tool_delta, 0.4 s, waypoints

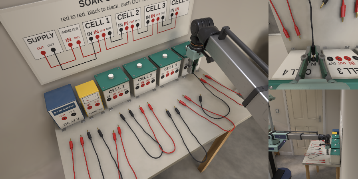R 264 554 666, 0 100 0, -88 0 -47, 12. Base. Camera 629, -4 72 70, 100 6 0

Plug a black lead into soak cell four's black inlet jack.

R497499500500500500489
